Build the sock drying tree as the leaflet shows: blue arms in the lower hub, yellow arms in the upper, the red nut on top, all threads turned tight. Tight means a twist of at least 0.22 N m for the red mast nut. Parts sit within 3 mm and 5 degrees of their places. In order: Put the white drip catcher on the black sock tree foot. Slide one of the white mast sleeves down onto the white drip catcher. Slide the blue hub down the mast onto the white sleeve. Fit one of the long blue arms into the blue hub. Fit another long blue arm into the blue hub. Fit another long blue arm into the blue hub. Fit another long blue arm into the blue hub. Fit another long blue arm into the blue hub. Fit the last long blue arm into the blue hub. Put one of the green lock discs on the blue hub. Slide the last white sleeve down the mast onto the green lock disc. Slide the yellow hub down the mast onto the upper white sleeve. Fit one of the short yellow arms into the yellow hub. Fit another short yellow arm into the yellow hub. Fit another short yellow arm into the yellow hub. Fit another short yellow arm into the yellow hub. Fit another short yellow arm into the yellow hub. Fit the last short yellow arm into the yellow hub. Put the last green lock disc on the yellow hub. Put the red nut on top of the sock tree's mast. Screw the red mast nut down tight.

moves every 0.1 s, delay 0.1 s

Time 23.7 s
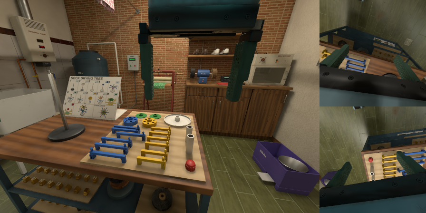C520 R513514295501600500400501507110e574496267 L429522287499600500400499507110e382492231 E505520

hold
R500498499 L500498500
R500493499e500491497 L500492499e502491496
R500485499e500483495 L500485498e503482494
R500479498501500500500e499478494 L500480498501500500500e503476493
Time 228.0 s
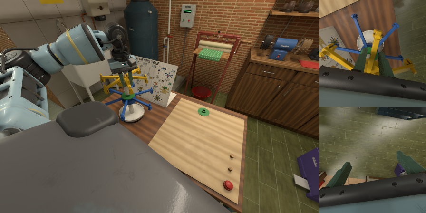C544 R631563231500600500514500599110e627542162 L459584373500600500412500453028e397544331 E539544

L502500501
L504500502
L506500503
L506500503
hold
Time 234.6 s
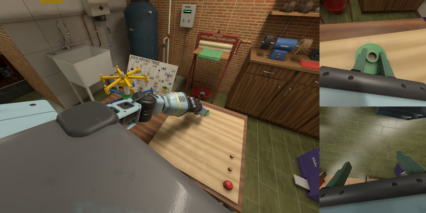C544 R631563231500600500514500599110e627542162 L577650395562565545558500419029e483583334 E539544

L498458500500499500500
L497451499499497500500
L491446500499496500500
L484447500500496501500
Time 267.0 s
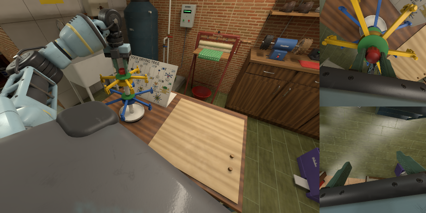C544 R631563231500600500514500599110e627542162 L451575389498600499599501487034e403547335 E539544

L501500500501554498500
L501500500500554498500
L501500500500553498500
L501500500500553498500
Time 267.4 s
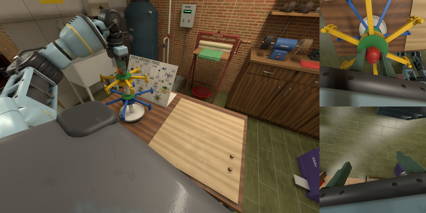C544 R631563231500600500514500599110e627542162 L451575389498600500559501420034e403547335 E539544

L501500500500553498500e497497498
L501500500500553498500
L501500500500553498500
L501500500500553499500
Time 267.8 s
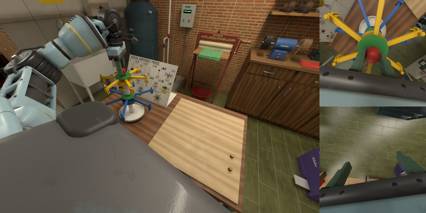C544 R631563231500600500514500599110e627542162 L450575389499600500485500401034e403546335 E539544

L501500500500553499500
L501500500500553499500
L501500500500553499500
L501500500500554499500
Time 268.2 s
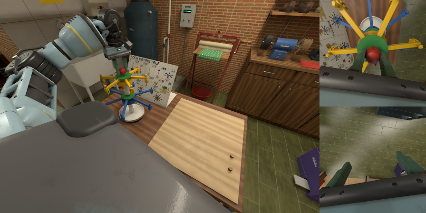C544 R631563231500600500514500599110e627542162 L450575389499600499414499450034e403547335 E539544

L501500500501553499500
L501500500500552498500
L501500500500545498500e498497498
L501500500500534498500
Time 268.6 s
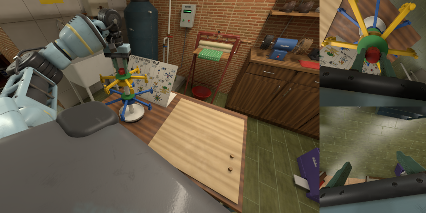C544 R631563231500600500514500599110e627542162 L450575389499600499401499516034e403547335 E539544

L501500500500519498500
hold
L500500500500501498500
hold
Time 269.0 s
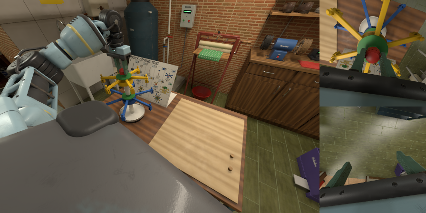C544 R632563232500600500514500599110e627542162 L451576389499600500412499547034e403547335 E539544

hold
L501500500500500499512
hold
hold
hold
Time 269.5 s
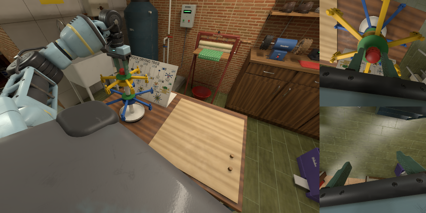C544 R632563232500600500514500599110e627542162 L451576389499600500412499547046e403547335 E539544

L499500500500498499500
L499500500500487499500
L500500500499473500500
L500500500499460500500
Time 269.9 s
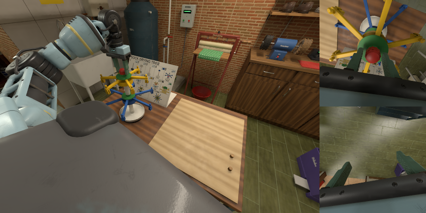C544 R632563232500600500514500599110e627542162 L451576389501600500406501534046e403547335 E539544

L500499500499452500500
L500499500500448500500
L500500500499447501500
L500501500499447500500
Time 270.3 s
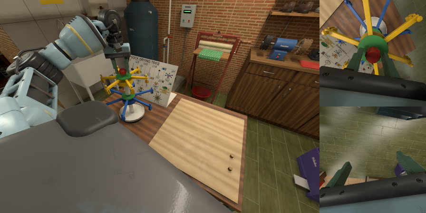C544 R632563232500600500514500599110e627542162 L451576389501600500404500474046e403547335 E539544

L500500500499446500500
L500500500500447500500
L500500500500447500500e498497499
L500500500499447500500
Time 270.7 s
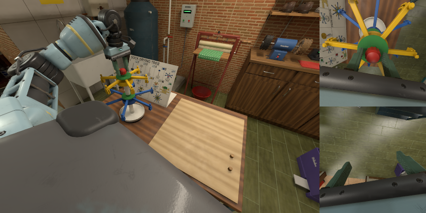C544 R632563232500600500514500599110e627542162 L451576389500600500451500413046e403548335 E539544

L500499500499447500500
L500499500499447500500
L500500500499447500500
L500501500499447500500
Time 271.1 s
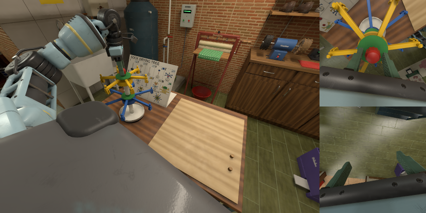C544 R631563231500600500514500599110e627542162 L451575389500600499537499407046e403547335 E539544

L500500500499447501500
L500500500499447501500
L500500500500447500500
L500500500500447500500e498497499
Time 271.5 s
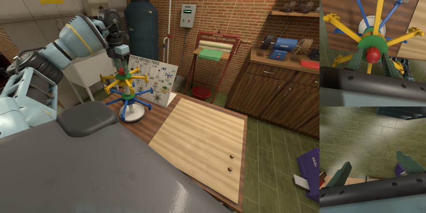C544 R631563231500600500514500599110e627542162 L451575389500600499588499452046e403547335 E539544

L500500500499447500500
L500500500499446500500
L500500500499447500500
L500500500499447501500
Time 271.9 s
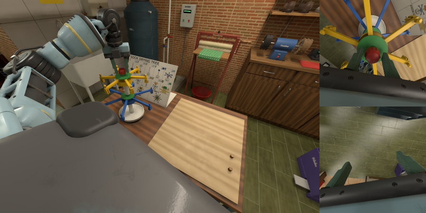C544 R631563231500600500514500599110e627542162 L450575389501600500596500529046e402546335 E539544

L500500500499447501500
L500500500499446500500
L500500500500448500500
L500500500500456500500
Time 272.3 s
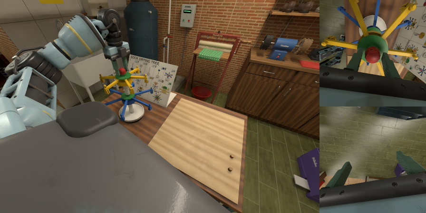C544 R631563231500600500514500599110e627542162 L450575389500600499546501589046e402547335 E539544

L500500500499466500460
L500500500499481500460
L500500500500493500460
L500500500500499500490
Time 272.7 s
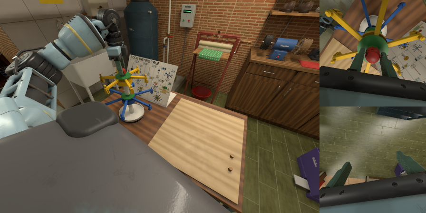C544 R631563231500600500514500599110e627542162 L450575389500600499497501600035e403547335 E539544

L500500500500500500490
L500500500500501500490
hold
hold
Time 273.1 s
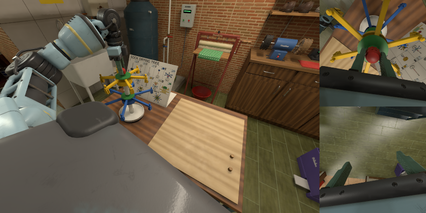C544 R631563231500600500514500599110e627542162 L450575389500600499496501600034e403547335 E539544

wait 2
L500500500500513500500
L500500500501528500500e499497499
L500500500501540500500
L500500500501548500500
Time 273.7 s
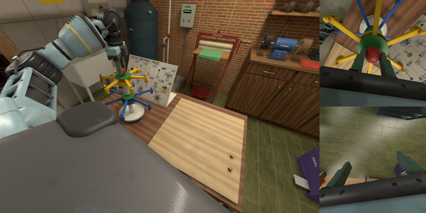C544 R631563231500600500514500599110e627542162 L451575389500600499516501599034e403547335 E539544

L500500500501553500500
L500500500502554499500
L500500500502553499500
L500500500502553499500
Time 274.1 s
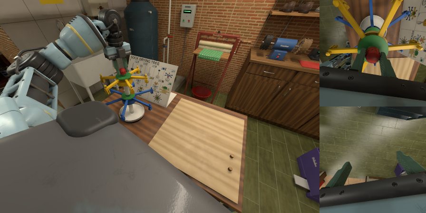C544 R631563231500600500514500599110e627542162 L451575389499600499579501561034e403547335 E539544

L501500500501553498500
L501500500501553498500e497497498
L501500500501553498500
L501500500501554498500
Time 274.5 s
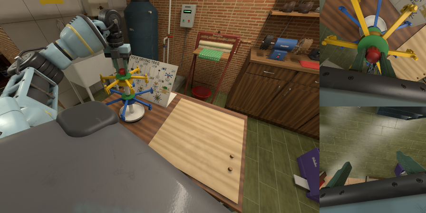C544 R631563231500600500514500599110e627542162 L451576389499600499599501487034e403547335 E539544

L501500500501553498500
L501500500500553498500
L501500500500553498500
L501500500500554498500
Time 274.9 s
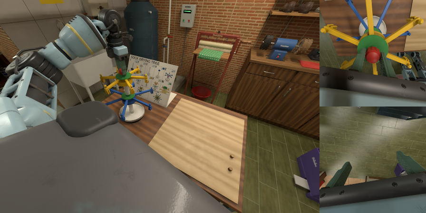C544 R631563231500600500514500599110e627542162 L451576389499600500552500414034e403547335 E539544

L501500500500553499500
L501500500500553499500
L501500500500553499500
L501500500500554499500e499497499
